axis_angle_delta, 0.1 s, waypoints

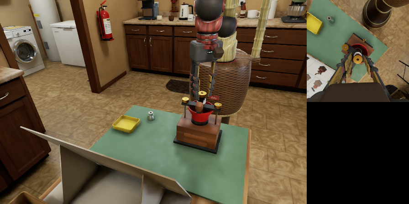R 630 -10 1065, -1 0 -100, -58 81 0, 41. Camera 1267 78 1399, -79 -35 -51, -38 93 -5

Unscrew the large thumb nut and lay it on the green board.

position: 0.0 0.0 0.0; rotation: 0.00 0.01 -1.00 17.6; gripper: 2.5
